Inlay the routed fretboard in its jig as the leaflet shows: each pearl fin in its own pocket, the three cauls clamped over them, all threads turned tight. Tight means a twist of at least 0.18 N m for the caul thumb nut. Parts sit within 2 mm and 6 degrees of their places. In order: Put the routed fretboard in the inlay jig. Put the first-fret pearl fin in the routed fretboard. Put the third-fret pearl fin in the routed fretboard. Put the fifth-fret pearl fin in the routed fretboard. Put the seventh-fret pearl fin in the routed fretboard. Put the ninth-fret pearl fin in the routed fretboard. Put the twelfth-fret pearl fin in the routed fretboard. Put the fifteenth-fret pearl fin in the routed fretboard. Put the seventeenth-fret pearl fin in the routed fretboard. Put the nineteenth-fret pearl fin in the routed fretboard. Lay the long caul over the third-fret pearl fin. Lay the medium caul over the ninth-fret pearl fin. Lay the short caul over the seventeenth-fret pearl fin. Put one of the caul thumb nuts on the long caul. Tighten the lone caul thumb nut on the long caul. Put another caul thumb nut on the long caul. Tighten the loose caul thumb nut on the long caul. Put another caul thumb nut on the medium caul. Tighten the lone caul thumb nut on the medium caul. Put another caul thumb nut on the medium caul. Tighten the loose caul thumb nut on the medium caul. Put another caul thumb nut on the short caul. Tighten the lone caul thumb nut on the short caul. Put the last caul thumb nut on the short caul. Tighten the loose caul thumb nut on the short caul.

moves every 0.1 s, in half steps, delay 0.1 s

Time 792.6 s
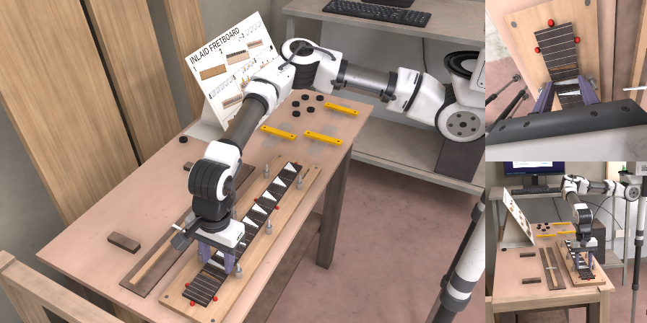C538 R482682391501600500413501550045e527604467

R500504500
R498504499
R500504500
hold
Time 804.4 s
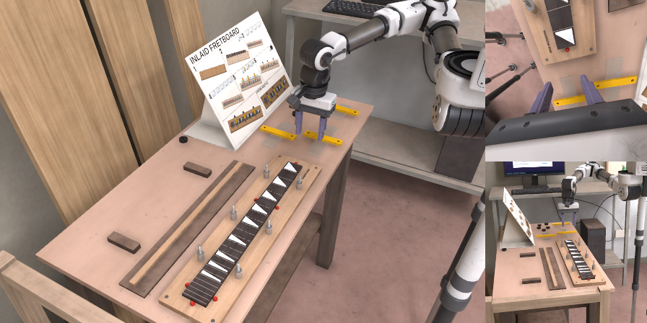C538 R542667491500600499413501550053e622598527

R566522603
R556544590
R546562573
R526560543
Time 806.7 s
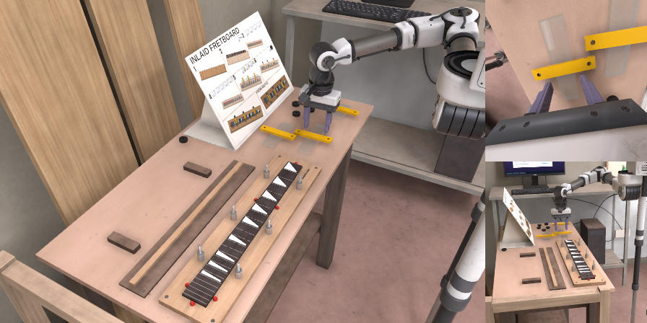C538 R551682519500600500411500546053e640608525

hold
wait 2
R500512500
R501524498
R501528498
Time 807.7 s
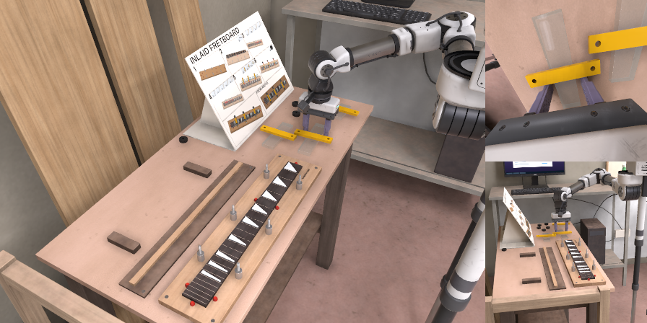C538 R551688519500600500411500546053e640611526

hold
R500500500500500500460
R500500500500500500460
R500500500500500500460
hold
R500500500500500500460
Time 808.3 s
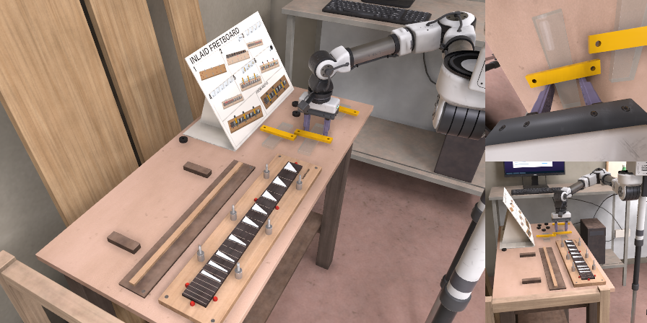C538 R551688519500600500411500546041e640611526

hold
R500498500
R498484499
R496468494
R487448473
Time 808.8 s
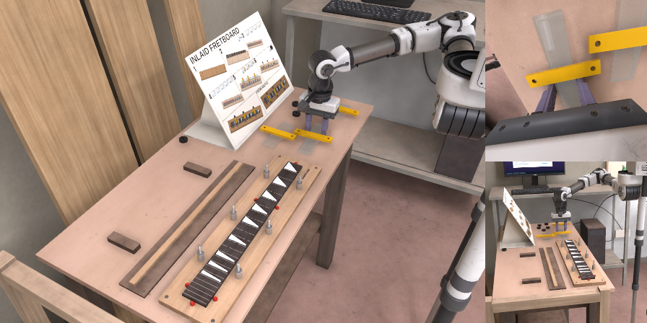C538 R551687519500600500411500546037e640610526

R473436450500502500500
R460446425
R451464409498502499500
R446482400
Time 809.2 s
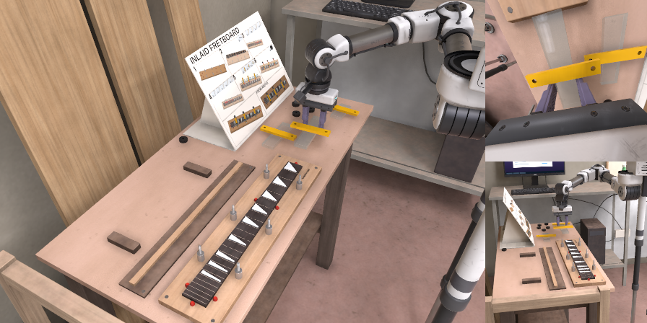C538 R546675508500600500412500547037e634604526

R445492397499502502500
R445498397499504502500e399500508
R444498399e394504504
R447500403
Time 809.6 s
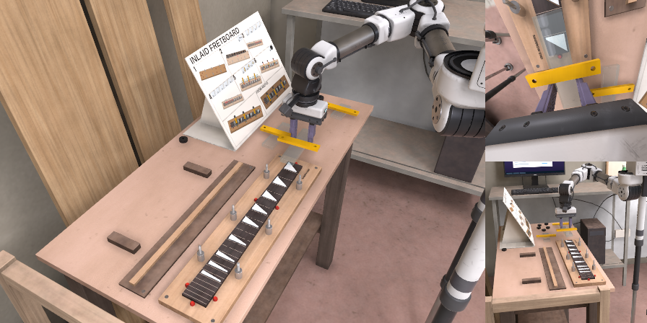C538 R534673486500600500413500549037e613601529

R452500411500502500500
R467504439
R481508466
R491506485
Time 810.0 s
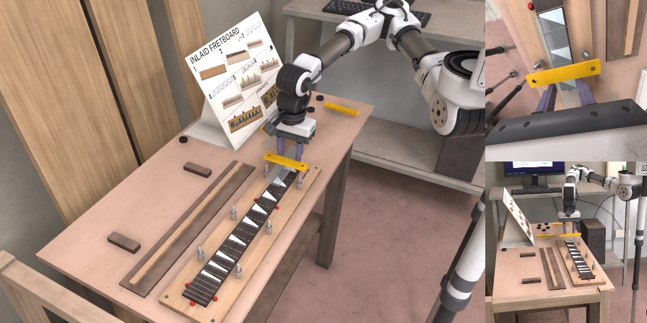C538 R525673467500600500413500550037e592601526

R496502494
hold
R500500500
hold
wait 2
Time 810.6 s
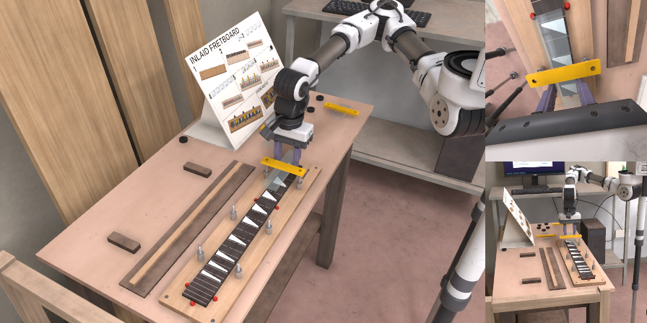C538 R524674465500600500413500550037e590602526

R502506501
R502514501
R500520500
R500524500
R501526498
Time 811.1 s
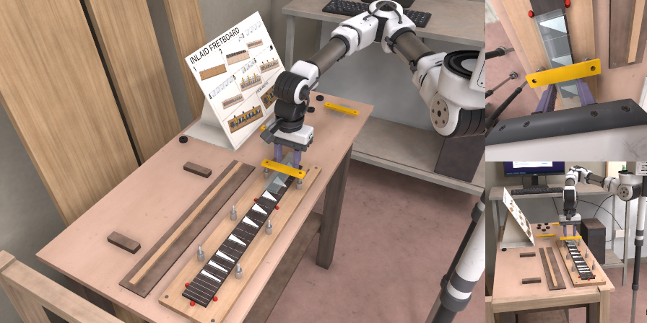C538 R524677465500600500413500550037e589603526

R501526498
R500516500
hold
hold
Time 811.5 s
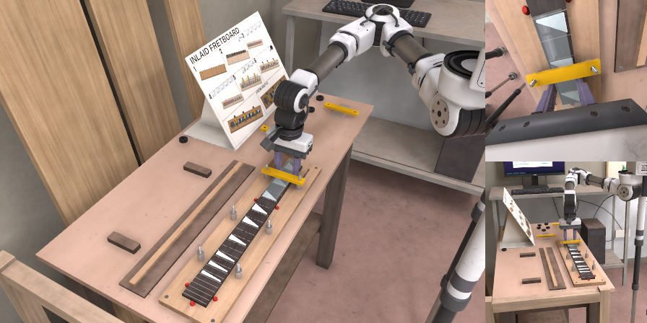C538 R524682465500600500413500550037e589606526

hold
R500500500500500500516
hold
hold
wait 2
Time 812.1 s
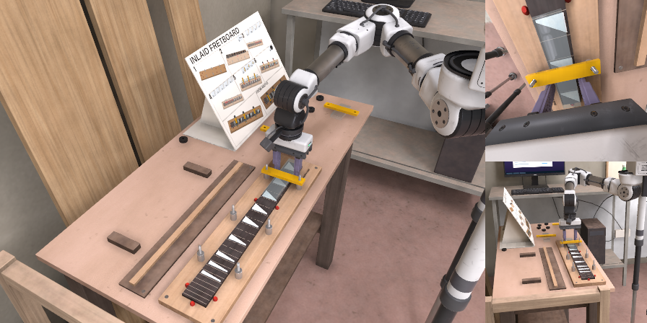C538 R524682465500600500413500550052e589606526

hold
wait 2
R500484500
R500468506500502500500
R502454533
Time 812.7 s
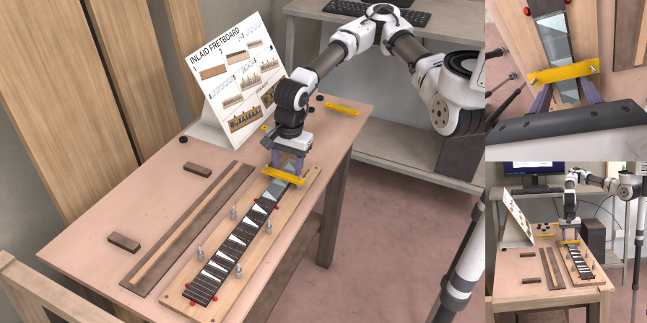C538 R524680465500600500413500550053e589605526

R501454565
R502470594500502500500
R504490612
R505500619500502500500
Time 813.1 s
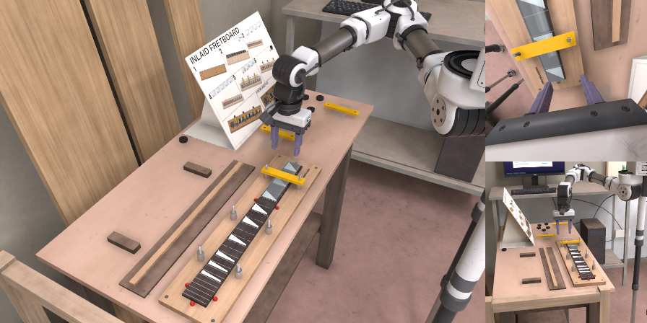C538 R524672481500600500414500551053e599601528

R505502619
R505502619
R506508617500502500500
R503524607
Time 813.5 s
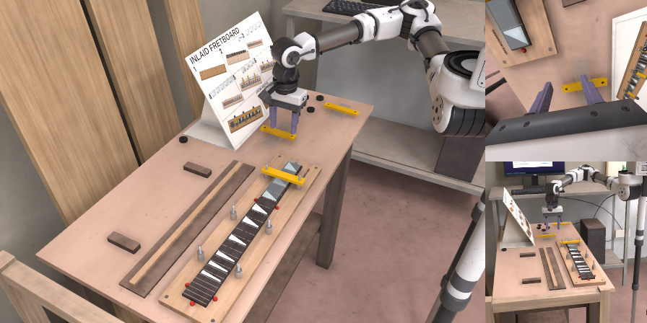C538 R525673507500600499414500552053e611603529

R504540590
R501544555502502501500
R500538522
R498520504
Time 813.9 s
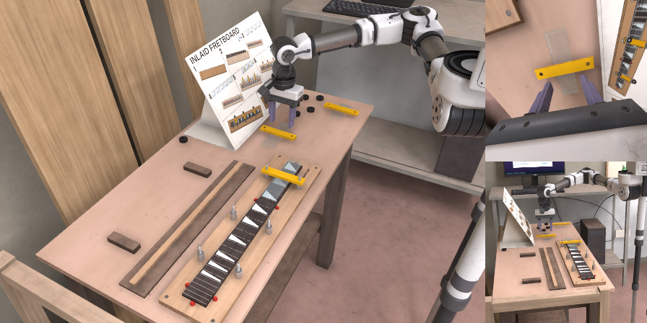C538 R525681523500600499415500553053e615608530

R500506500
hold
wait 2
R502512501
R502524501
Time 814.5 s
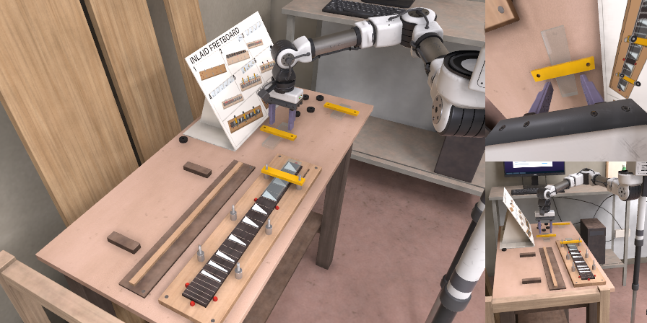C538 R525682524500600500415500553053e615609530

R502530501
R500526500
R500516500
hold
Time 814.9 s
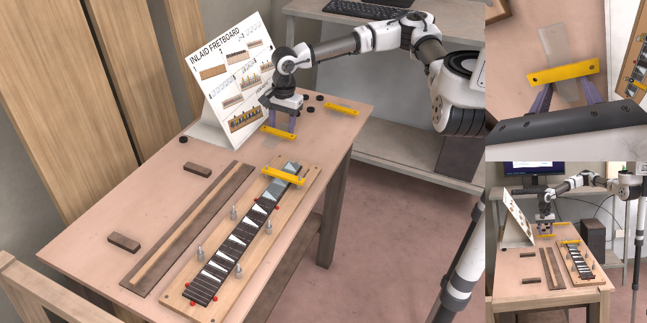C538 R525688524500600500415500553053e614612530

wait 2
R501500498500500500460
R500500500500500500460
R500500500500500500460
hold
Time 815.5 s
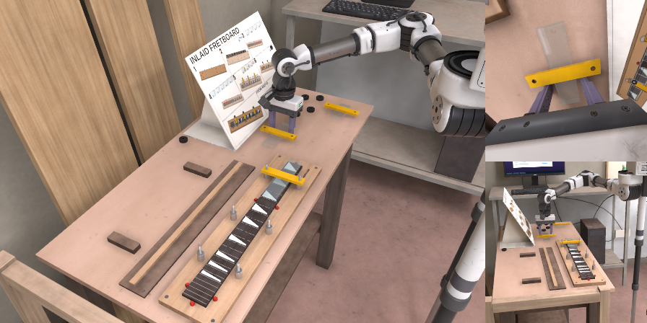C538 R525689524500600500415500553053e614612530

hold
R500500500500500500462
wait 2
R500490500
R500474500
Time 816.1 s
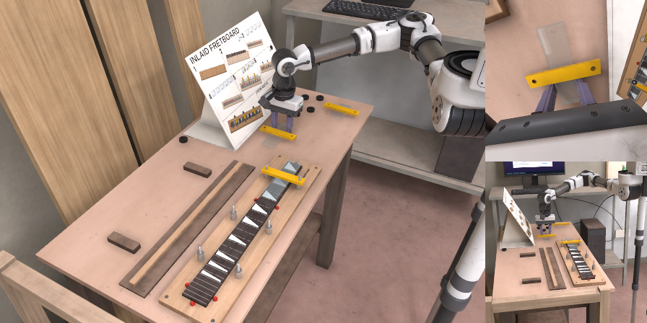C538 R525689524500600500415500553037e614612530

R497452486
R490430461501498498500e493470497
R482428432e480466496
R475444408
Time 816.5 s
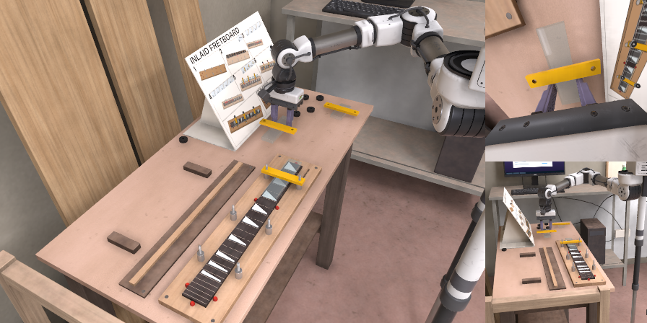C538 R525679520500600500415500553037e614608530

R471462393
R469478386497498501500
R470488384
R470494384
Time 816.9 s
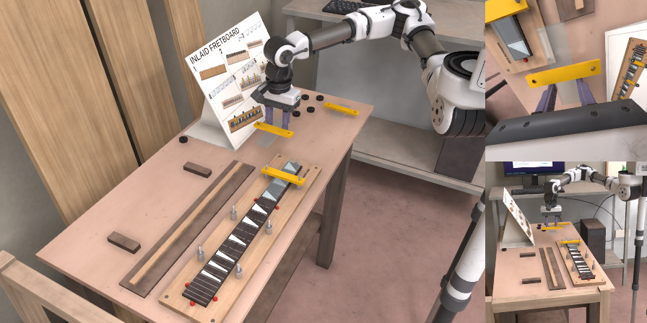C538 R519670498500600500415500552037e604602528

R471498382500498500500
R469500381
R468500383
R470500384
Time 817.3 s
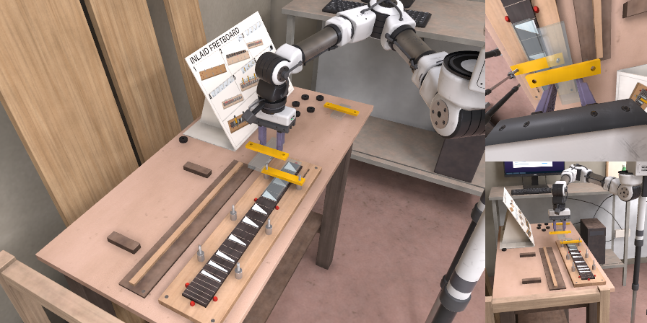C538 R513669472500600500414500551037e586600524

R470500384
R470498384499498502500
R469502386
R471510393
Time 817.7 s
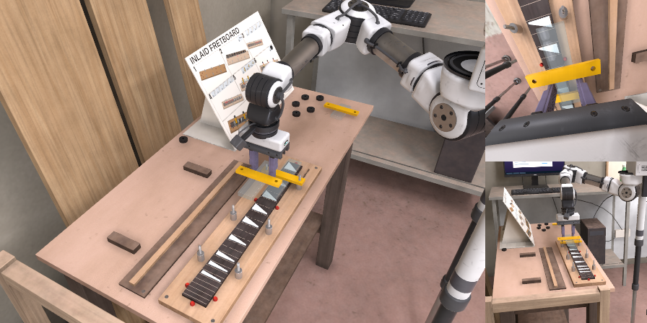C538 R507669446500600500414500551037e565598514

R479520415
R487524452497498501500
R494520482
R497512497
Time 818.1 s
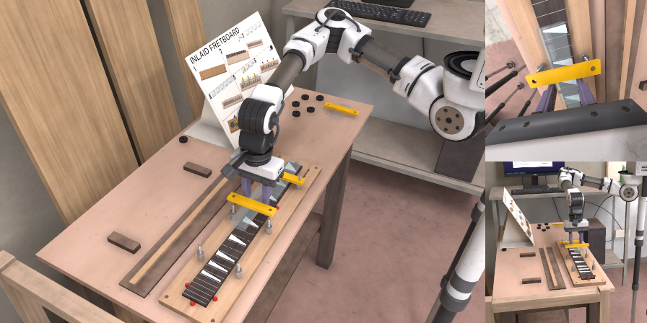C538 R503673428500600500413500550037e551600504

hold
hold
hold
hold
hold
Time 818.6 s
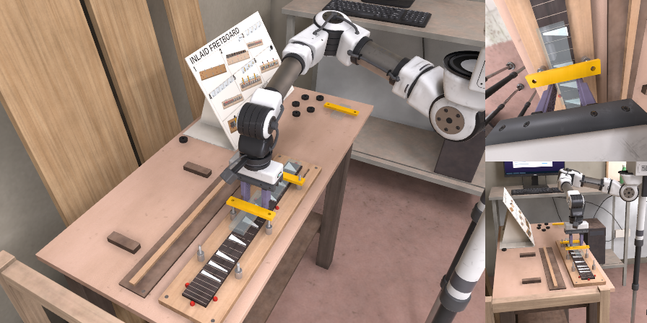C538 R502674427500600499413500550037e551601504

hold
R501508498
R501514498
R500520500502500501500
R500524500
R500526500
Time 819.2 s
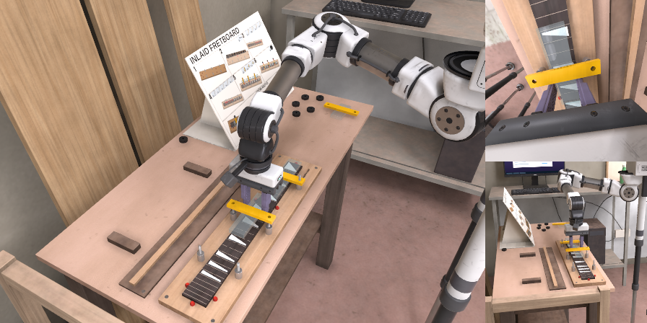C538 R502677427500600499413500550037e550602503

R500524500
R500516500
hold
hold
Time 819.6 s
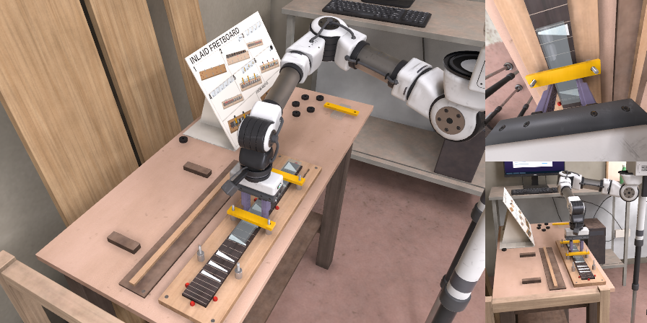C538 R502682427500600500413500550037e549605503

hold
R500500500500500500516
hold
hold
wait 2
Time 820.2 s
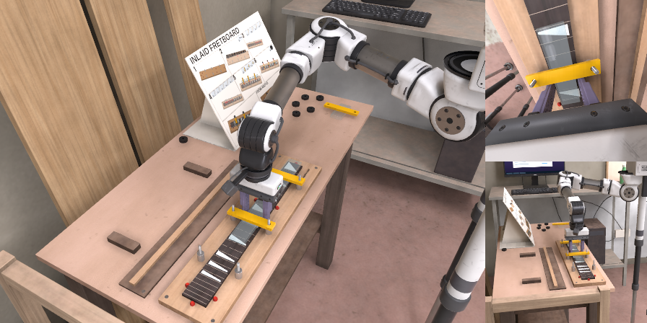C538 R502682427500600500413500550051e549605503

hold
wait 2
R501482503
R506462511
R524448540500502500500
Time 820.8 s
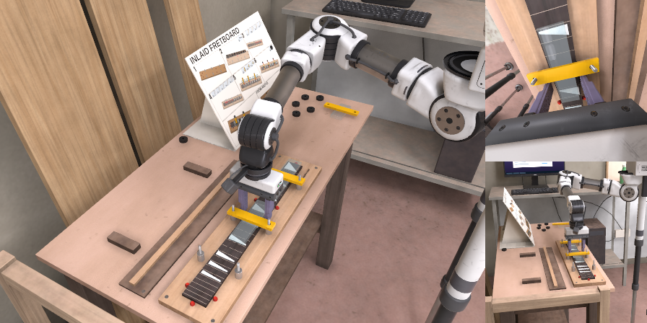C538 R503680428500600500413500550053e549604503

R546448573
R560462596501502498500e600484567
R565480605
R568494608
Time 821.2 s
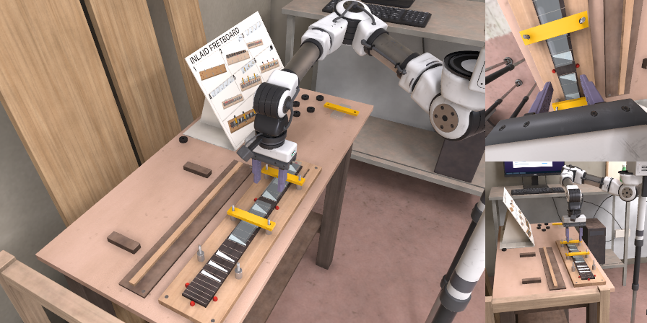C538 R512670444500600500414500551053e564599514

R570498609500502500500
R569500611
R569502611501502498500
R569502611
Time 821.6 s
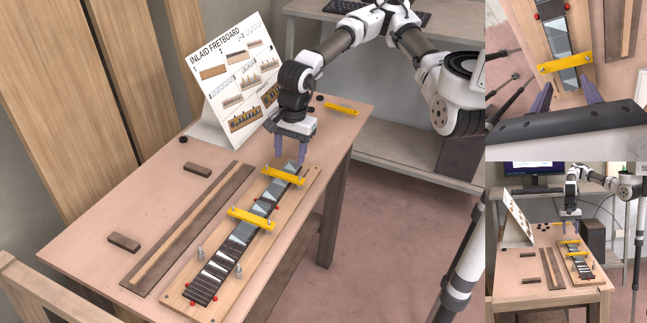C538 R527670469499600500414499552053e593599526

R567500610501502498500
R567500610
R568500608
R568500608500502500500
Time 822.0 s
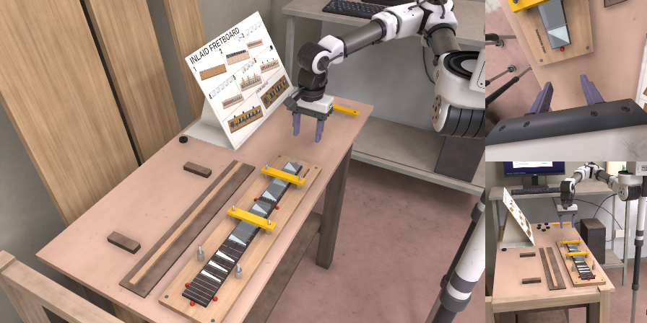C538 R541670493500600500415500553053e621600528

R567500610
R569500611501502498500
R569500611501502498500
R567500610
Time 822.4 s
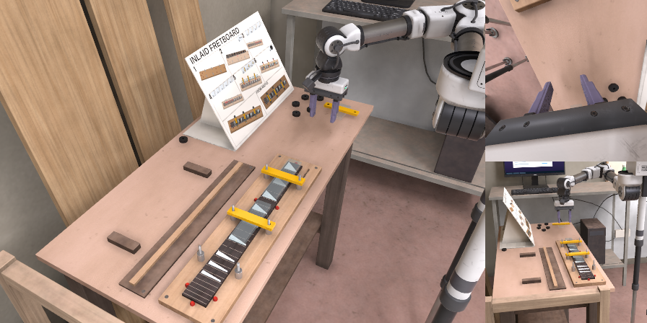C538 R556670518500600499416500554053e644602523

R567500610501502498500
R567504610
R565512609e532520485
R560532601502502501500e525534491
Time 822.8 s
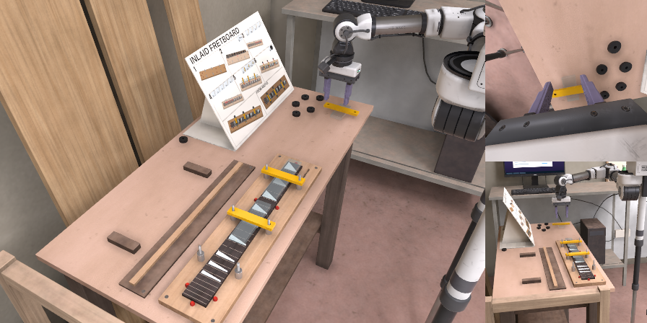C538 R570670542500600499416501555053e656604518

R552548584e515532495
R533552552e507526499
R511544522e498524504
R500526504
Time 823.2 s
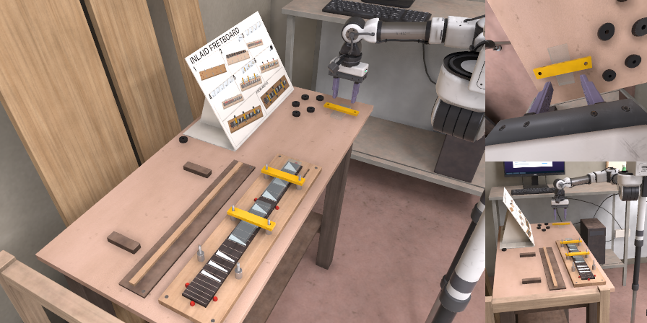C538 R580680557500600499417500555053e660611516

hold
hold
hold
hold
R503512499
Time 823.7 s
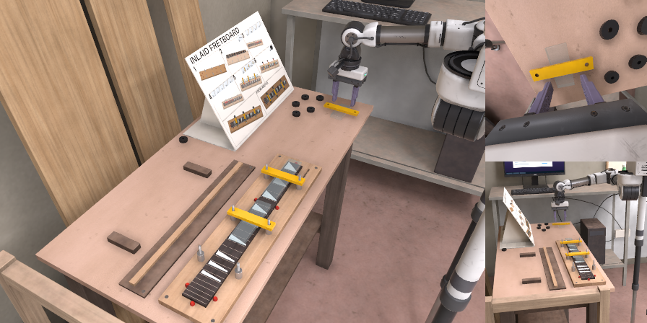C538 R579682557500600500417500555053e660613517

R506524496
R504530495
R501528498
R500518500
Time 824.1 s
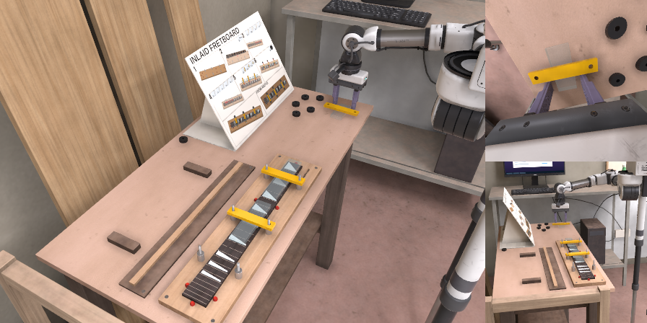C538 R580686557500600500417500555053e660615516

hold
hold
R500498500500502500460
R500500500500502500460
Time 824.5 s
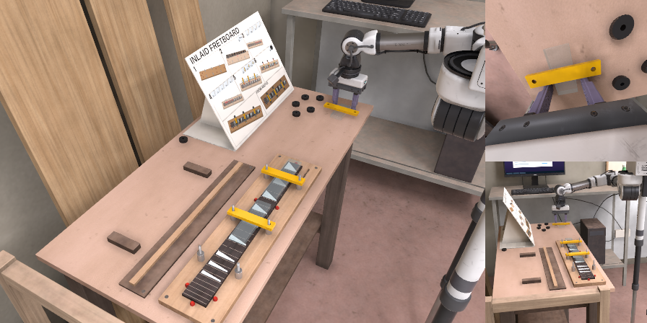C538 R580689557500600500417500556053e660616516

R500500500500500500460
hold
hold
R500500500500500500462
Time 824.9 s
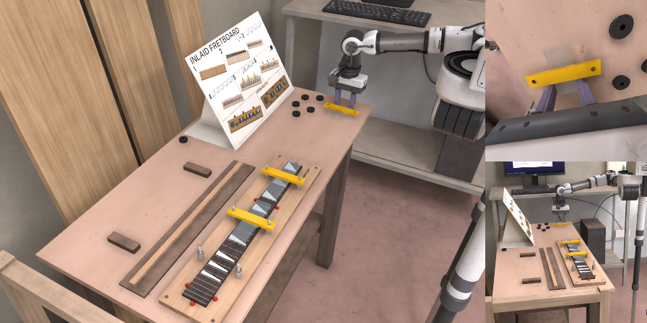C538 R580689557500600500417500556037e660616516

R500496500
R499480497
R495460491
R481438468
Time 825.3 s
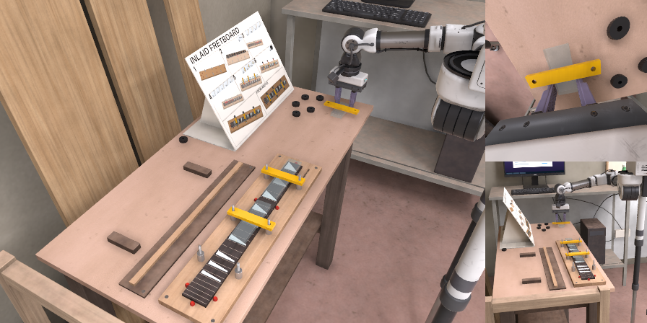C538 R580686556500600500417500556037e660615516

R462428439500498500500
R446442411
R435464395
R431480389498498499500
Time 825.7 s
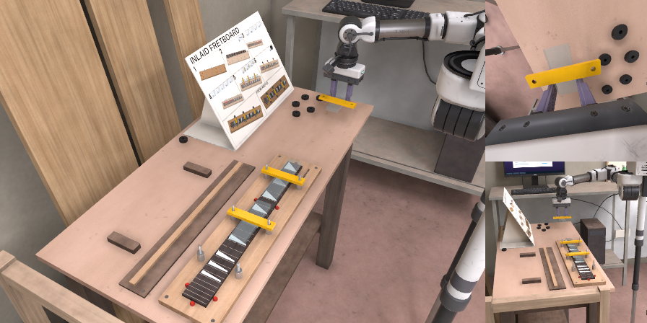C538 R571673541500600501417499555037e659607516

R432492388
R430498387
R430500387
R429500389
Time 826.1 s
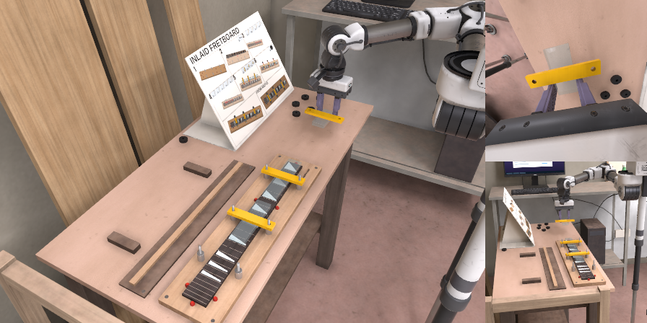C538 R556671516500600500416500554037e648603521

R429500389499498502500
R431500389
R432500388498498499500e383498521
R430500387498498499500e371502514
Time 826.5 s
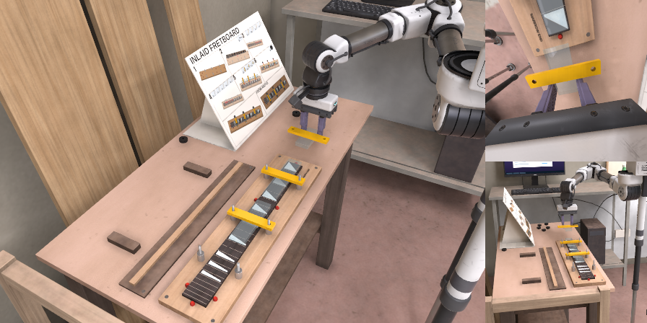C538 R542671492500600500416500554037e627601527

R429500389
R429500389499498502500
R429500389
R429498389
